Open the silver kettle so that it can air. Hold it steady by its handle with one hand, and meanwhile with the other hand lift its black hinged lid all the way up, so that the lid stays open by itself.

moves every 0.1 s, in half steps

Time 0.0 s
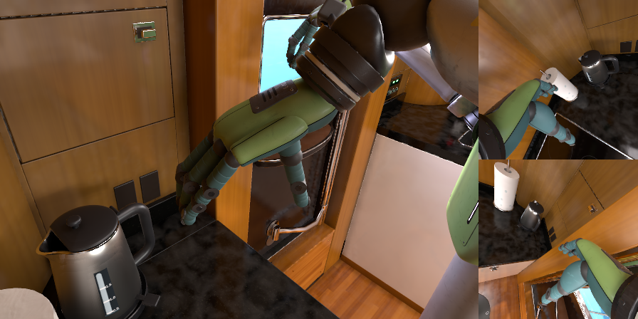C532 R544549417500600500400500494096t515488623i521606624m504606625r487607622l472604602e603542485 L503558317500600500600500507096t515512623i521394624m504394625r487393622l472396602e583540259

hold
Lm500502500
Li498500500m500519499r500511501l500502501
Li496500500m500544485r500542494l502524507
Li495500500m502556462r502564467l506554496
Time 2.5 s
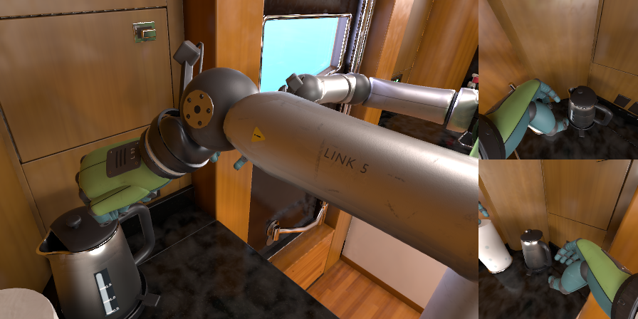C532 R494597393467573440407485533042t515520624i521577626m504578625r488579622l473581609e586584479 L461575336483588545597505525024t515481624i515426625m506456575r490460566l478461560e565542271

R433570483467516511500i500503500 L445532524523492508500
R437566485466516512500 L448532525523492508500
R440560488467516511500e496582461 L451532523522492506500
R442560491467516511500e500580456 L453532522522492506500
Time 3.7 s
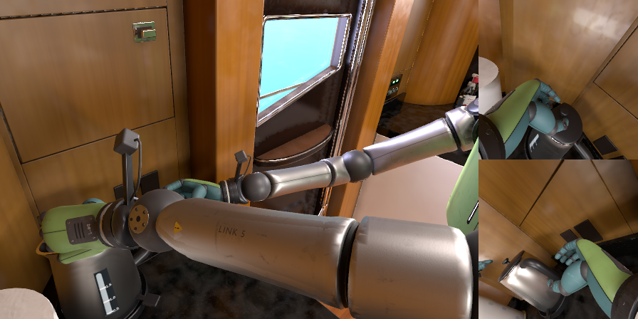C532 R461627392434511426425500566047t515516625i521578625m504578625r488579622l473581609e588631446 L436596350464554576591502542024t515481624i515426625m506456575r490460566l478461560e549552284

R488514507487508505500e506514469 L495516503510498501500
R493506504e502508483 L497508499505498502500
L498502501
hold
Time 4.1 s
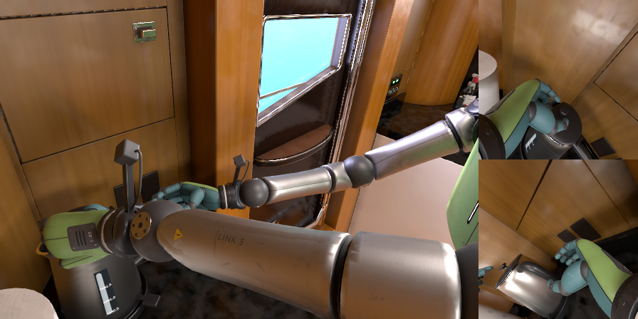C532 R460628392432507427427502568047t515516625i521578625m504578625r488579622l473581609e589633442 L435598350463551577590501543024t515481624i515426625m506456575r490460566l478461560e548555283

hold
R499500498
R495500491 L497506502
R489500481e489488481 L493512504
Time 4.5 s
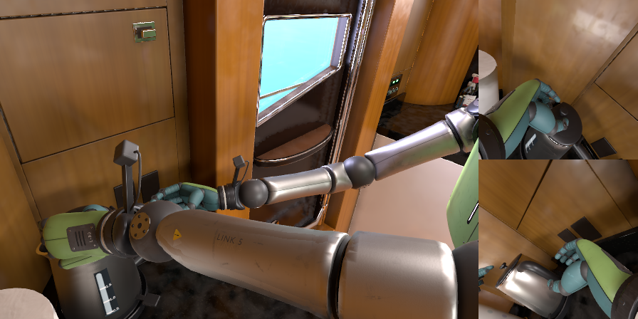C532 R459628391432507427427502568047t515516625i521578625m504578625r488579622l473581609e588633441 L435598350463551577590501543024t515481624i515426625m506456575r490460566l478461560e548556283

R483500473e484480472 L491516505
R479500471500502500500e480474465 L491518508
R477500472e480472465 L489520509
R479502475t500504500i500497500m500498500r500497500l500497500e484474468 L490520510
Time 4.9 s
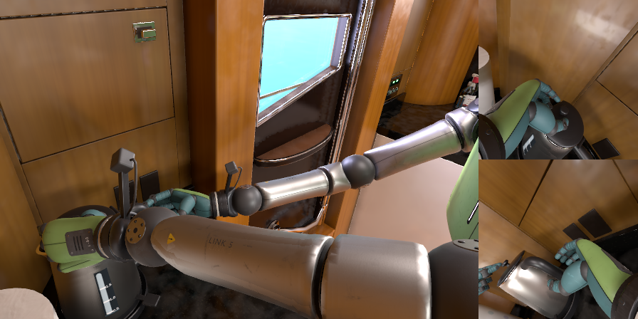C532 R455628385431507428428501569047t515516625i521578625m504578625r488579622l473581609e584628434 L433603352463551577590501543024t515481624i515426625m506456575r490460566l478461560e546558286

R486500483t500509500i500492500m500492500r500491500l500492500e488478475 L491518512
R491502489t500513500i500488500m500489500r500488500l500488500e493486483 L492514509
R495500496t500512500i500488500m500489500r500488500l500488500 L495508507
R498500497t500512500i500488500m500489500r500488500l500488500 L497506506
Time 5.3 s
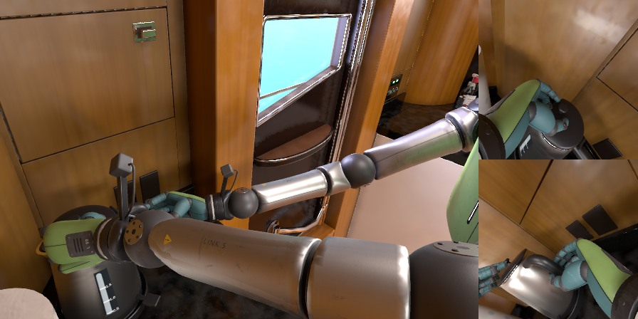C532 R453628383431507428428501569023t515528625i521566626m504567625r488566622l472568609e583624430 L431605354463551577590501543024t515481624i515426625m506456575r490460566l478461560e544561287

Rt501502499i500498499m500501500r500495500l500495500
Rt502512496i500496498m500500499r500497499
Rt503525490i499491496m500498498
Rt503532486i499486495m500493497r500496498
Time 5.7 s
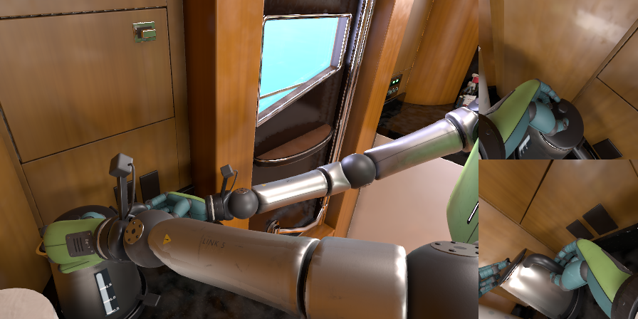C532 R453629382431507428428501569018t515531624i521563625m504565624r487565622l472564609e582624430 L431605354463551577590501543024t515481624i515426625m506456575r490460566l478461560e544561288

Rt503529487r501494498
Rt503530487i500483494m500492497l500498500
Lt500497500i500502500
Lt500495500i500504500
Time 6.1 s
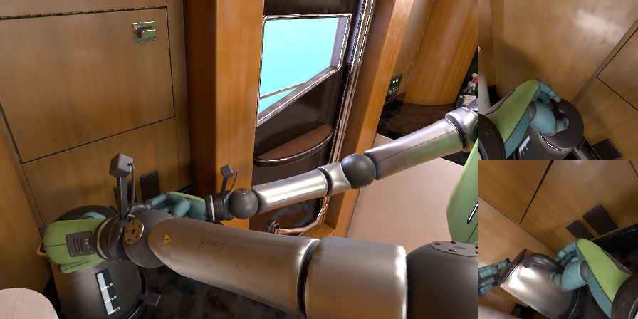C532 R453629383431507428428501569017t515532624i522563625m504564624r488565622l472563609e582624430 L431605354463551577590501543023t515479624i515426625m506456575r490460566l478461560e544561288

Rm501493498 Li500504500
Lt500496500i500504500
Lt500496500i500504500
Li500504500
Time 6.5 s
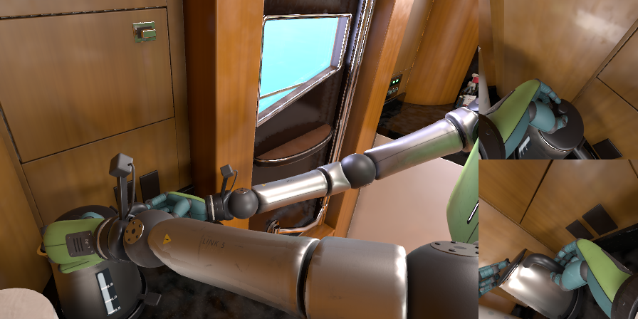C532 R453629383431507428428501569017t515532624i522563625m505564624r488565622l472562609e582624430 L431605354463551577590501543015t515474624i515431625m506456575r490460566l478461560e544561288

Lt500497500i500505500
Lt500497500i500505500
Lt500496500i500505500
Lt500499500i500505500
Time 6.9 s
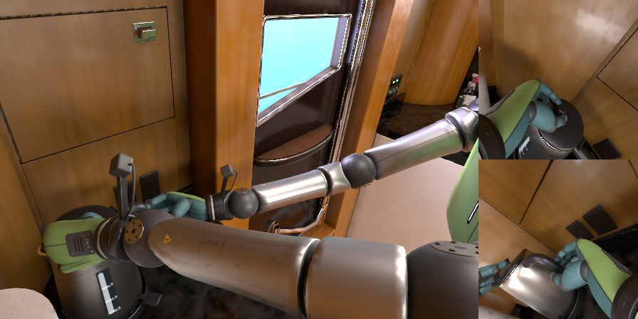C532 R453629383431507428428501569017t515532624i522563625m505564624r488565622l472562609e582624430 L431605354463551577590501543010t515472624i516436626m506456575r490460566l478461560e544561288

Li500501500
Lt500489497i501511497m500500498r500500499l501500499
Lt502478493i503521492m500500497r500500497l501500497
Lt503469488i505528487
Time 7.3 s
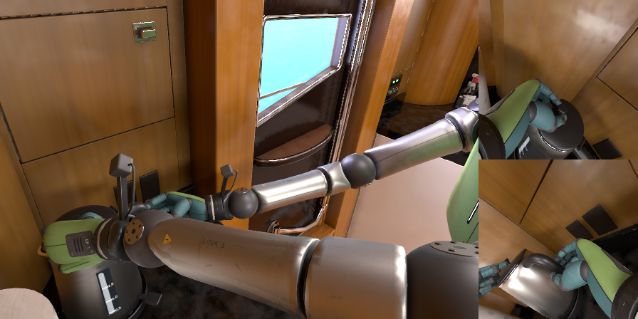C532 R453629383431507428428501569017t515532624i522563625m505564624r488565622l472562609e582624430 L431606354463552577590501543007t515470624i515439625m506456572r490460564l479461558e544561288

Lm500500497r500500497
L501494502498502504500t503474490i505524489m500500497r500500497l501499497
L502488503492500507500t503472488i505527487m500500497
L503482505488500511500t503469487i506529486m500500497r500500497e504504491
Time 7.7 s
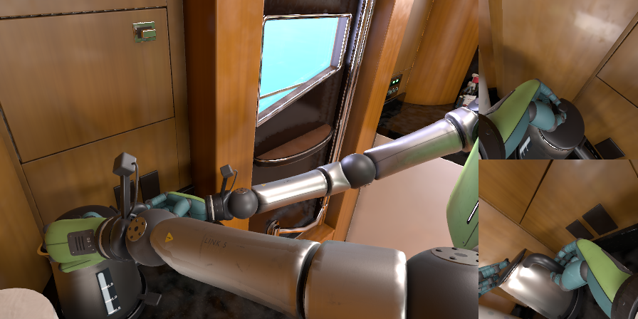C532 R453629383431507428428501569017t515532624i522563625m505564624r488565622l472562609e582624430 L431606355462554575590505543004t516468623i516441625m506456569r490460561l479460555e544562287

Rt503529488m500492497 L506476506484500516500m500500497r500499497l500500498e505500493
L508468507478500522500m500500497l500500498e506498490
L508478507473500525500t501470487i505527487m500500497r500499497l500500498e504504491
L509478508471500526500e504504491
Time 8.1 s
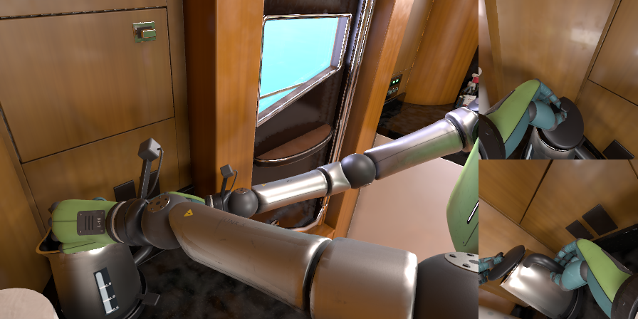C532 R453629383431507428428501569017t515532624i522563625m504564624r488565622l472562609e582624430 L433600356453559566588526540001t517466624i516444624m506456566r490459558l479460553e545562286

L510480510473500525500i505526487m500500497r500499498l500499499e502496496
L512480514471500526500e501490502
L512482514471500526500e501484506
L513484515471500526500m500499499r499499499l500499499e500482509
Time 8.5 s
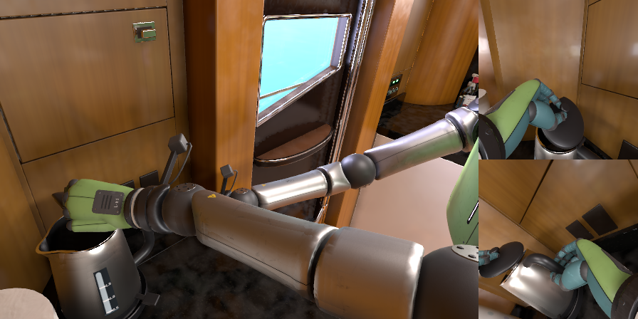C532 R453629383431507428428501569017t515532624i522563625m504564624r488564622l472562609e582624430 L435596359441561553581550532001t518467624i516445624m506456563r490458557l478459552e545560286

L515486514471500526500e500486509
L516486516471500526500
L516488516471500526500
L517490518471498526500
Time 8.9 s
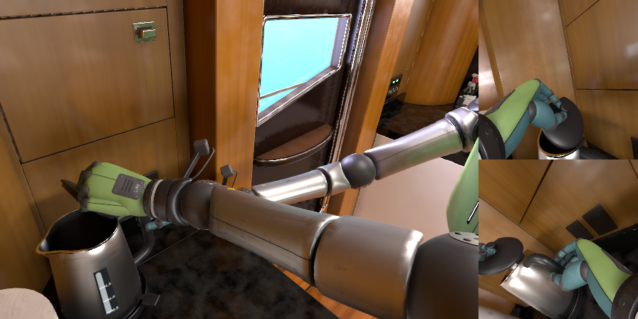C532 R453629383431507428428501569017t515532624i522563625m504564624r488564622l472562609e582624430 L438593363430558541569570519001t518467624i517445624m506455563r490458556l478458551e545558287

L516492516472498523500
L517494518470500524500
Rt502529488i498484495m500492496r500493497 L517496518471500526500
L518496520471500526500
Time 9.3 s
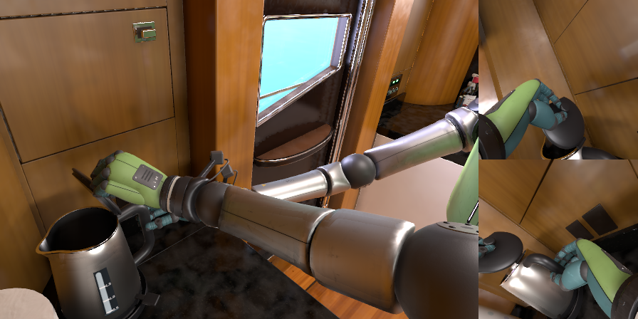C532 R453629383431507428428501569017t515532624i521563625m504564624r488564622l472562609e582624430 L441591366421553531557582505001t518467624i517445624m506455563r490458556l478458551e544557290

L518498520471500526500
L514500517472498523500
L513502515477498520500t499469486i505524487r500499500
L511502512481500515500
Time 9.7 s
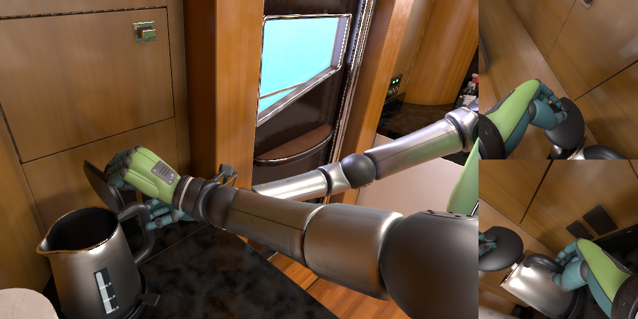C532 R453629383431507428428501569017t515532624i520563625m504564624r487564621l472562609e582624430 L445591370412543521541590488001t518467624i516445624m506455563r490457556l478458551e542557293

L506502506488500511500t498477491i503519491
L503500505492500507500t499492498i501507498
L503500505495500503500t499501500i499500500r500501500
L504500502497500502500t497502500i497500499
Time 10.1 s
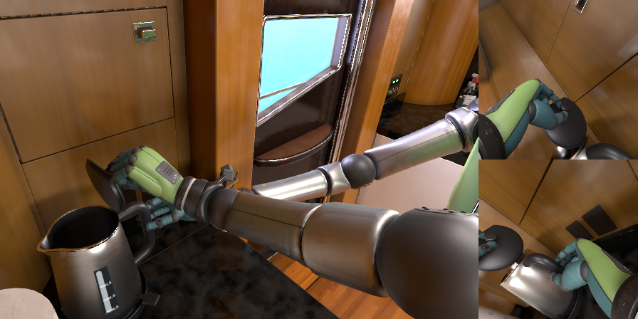C532 R453629383431507428428501569017t515532624i520563625m504564624r487564621l472562609e583625430 L445591371410540518537591483004t519468624i516443625m506455563r490458556l478458551e542557294

L504502502497500502500t498502500i499499499
L502502503t499502500i500498500
Lt499505500i500494500m500500502r500500501l500501501
Lt498511500i499486501r500501502
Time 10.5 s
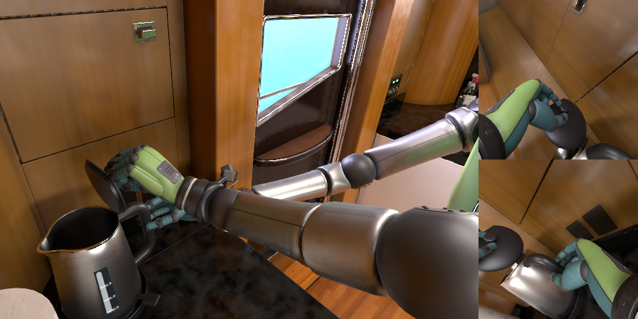C532 R453629383431507428428501569017t515532624i520563625m504564624r487564621l472562609e583624430 L446591371410539518536592482010t517472624i516438625m506455564r490458557l478459551e542557294

Lt498514500i500482500m500501507r500501506l501502505
Lt498508500i499487500m500501504r500501505l501501504
Lt499502500i500496500m500501508
L499502498r500500502l501501503
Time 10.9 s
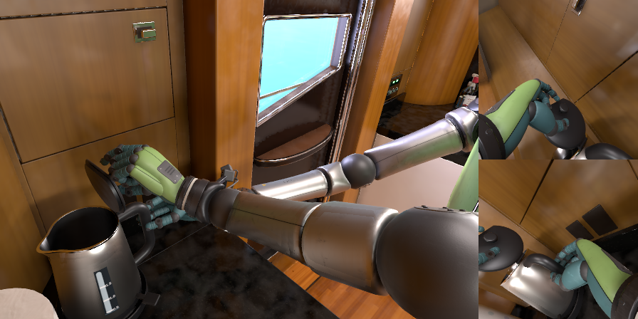C532 R453629383431507428428501569017t515532624i520563625m504564624r487564621l472562609e583624430 L446591371410539518536591482027t515482624i515424625m506456569r490459562l478460555e542557294

Lm500500505r500500502
L501502497i500501500r500500502l500501503
Lr500500502l500500502
Rt502528488r501495498 Lr500500502
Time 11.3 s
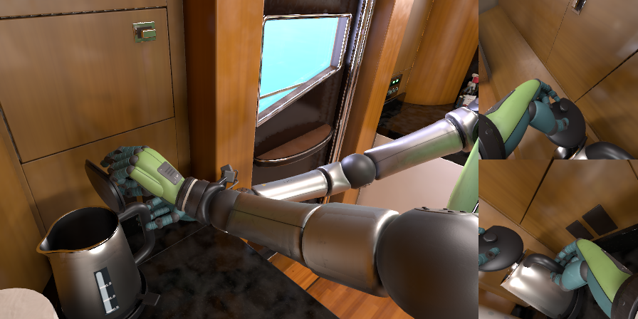C532 R453629383431507428428501569017t515532624i520563625m504564624r487564621l472562609e583624430 L446591371410539518536591482025t515481624i515425625m506456574r490459564l479461559e542557294

hold
Rt501515496i500492498m500496499r500497499 L503498501
Rt501500500i500499500m500499500r499500500 L509496504
Rt500499500i500501500m500501500r500501500l500501500 L520492507
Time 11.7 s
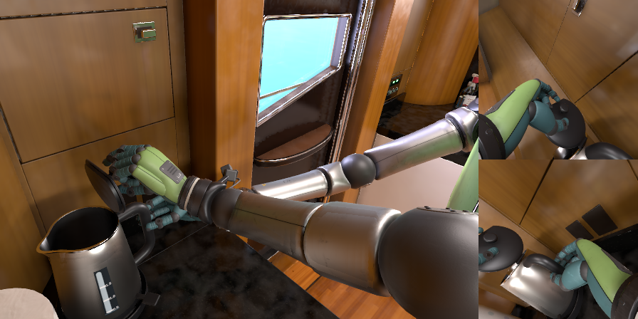C532 R453629383431507428428501569018t515530624i520563625m504564624r487565621l472562609e583624430 L447591371410539518536591482025t515481624i515425625m506456574r490459565l479461559e542557294

Rt500499500i500502500m500502500r500502500l500502500 L529490511
Rt500499500i500502500m500503500r500502500l500503500 L540486514
Rt500498500i500503500m500503500r500503500l500504500 L552480514
R503498505t500490500i500508500m500509501r500508500l500511500 L556476510t500506500i500494500e515476487
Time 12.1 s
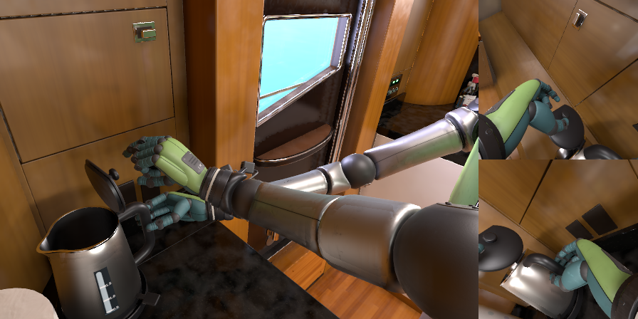C532 R453629383431507428428502569023t515528624i520566625m504567624r487567621l472565609e582624430 L455587374410539518536591482025t515481624i515425625m506456574r490459565l479461559e544554292

R512498514t500486500i500513500m500514501r500512500l500514500e503506537 L557474503t500510500i500490500
R525498525t500483500i500516500m500517501r500513501l499518500e508510567 L552470498i500491500
R539498536m500511500r500511500l500512500e515516583 L543468492
R548500544i501507500m500504500e526522586 L531472489
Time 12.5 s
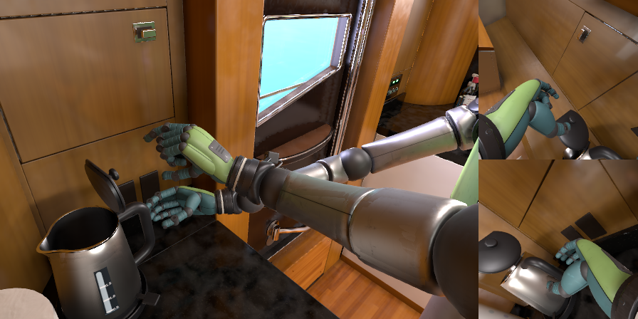C532 R459628389431507428428502569058t515511624i520583625m504585625r487582622l472585610e584626442 L467580373410539518536591482039t515491624i515416625m506456574r490459565l479461559e548550287

R553500553l501503500e537532582 L520478491
R544496549e537532562 L511488496
R527492535e525520536 L503496498
R511492519
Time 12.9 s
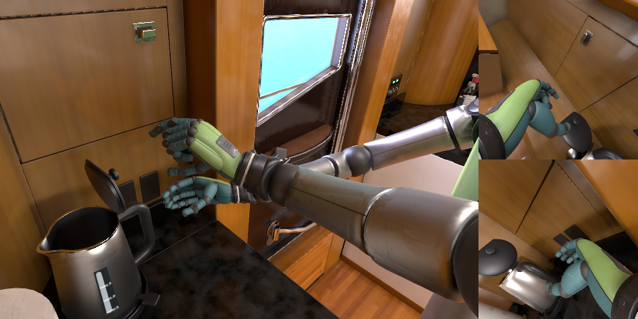C532 R468627398431508428428502569060t515509624i521584626m504584625r487584621l472587610e591632456 L469578372410540518537591482040t515491624i515416625m506456574r490459565l479461559e550548285

Rm500501500
hold
hold
hold
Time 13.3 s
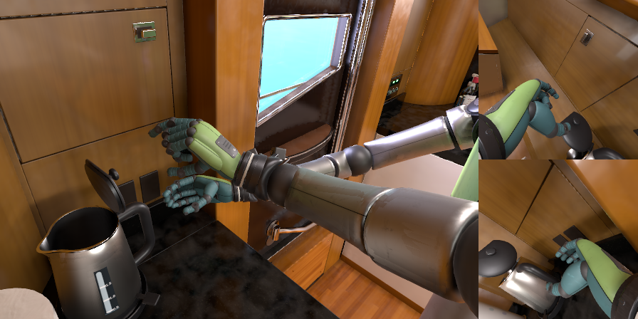C532 R468627398431508428428502569060t515509624i521584626m504585625r487584621l472587610e592632456 L469578372410539518537591482040t515491624i515416625m506456574r490459565l479461559e550548284

hold
L501498502
hold
hold
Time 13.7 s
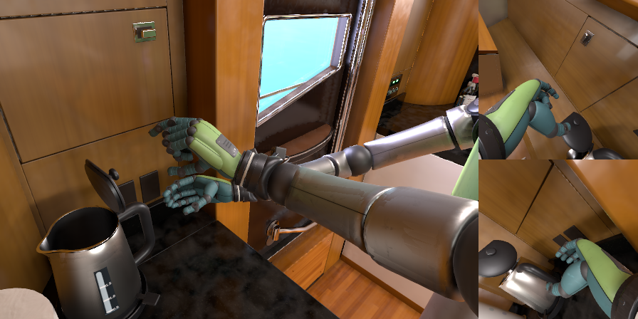C532 R468627398431507428428502569060t515509624i521584626m504585625r487584621l472587610e592632456 L469578372410540518537591482040t515491624i515416625m506456574r490459565l479461559e550548285

hold
hold
hold
hold
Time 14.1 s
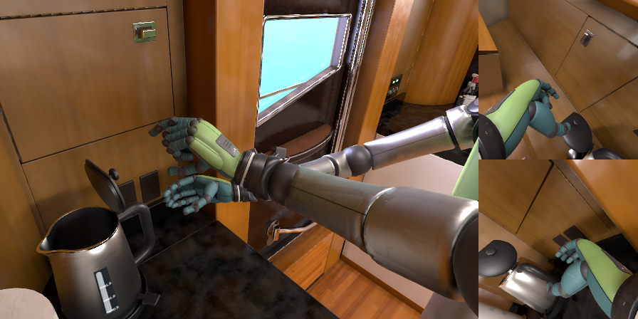C532 R468627398431507428428502569060t515509624i521584626m504585625r487584621l472587610e592632456 L469578372410540518537591482040t515491624i515416625m506456574r490459565l479461559e550548285

hold
hold
hold
hold
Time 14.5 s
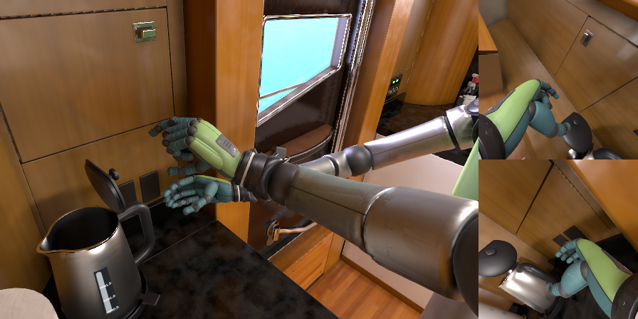C532 R468627398431507428428502569060t515509624i521584626m504585625r487584621l472587610e592632456 L469578372410539518537591482040t515491624i515416625m506456574r490459565l479461559e550548285

hold
hold
hold
hold
